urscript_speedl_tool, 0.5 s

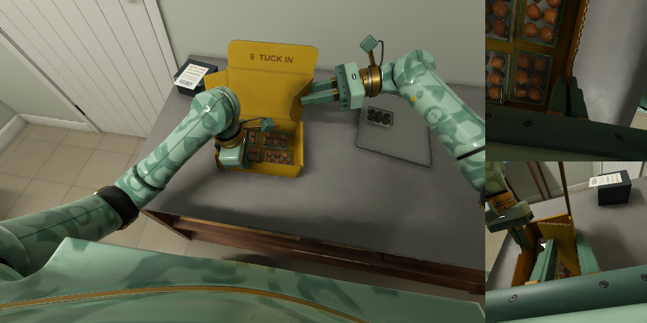R 159 360 393, -92 37 10, 12 3 99, 28. L 11 482 263, 29 96 -3, -14 1 -99, 3. Base. Head 8 61. Camera 534, 0 87 49, 100 0 0

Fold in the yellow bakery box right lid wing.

speedl(in_tool([0.021, 0.009, 0.035, 0.00, -0.01, 0.00]), a=5) # right
rq_move(239) # right
speedl(in_tool([0.001, -0.001, 0.000, 0.00, 0.00, 0.00]), a=5) # left
rq_move(255) # left
set_base([0.000, 0.000, 0.000])
set_head([0.00, 0.00])
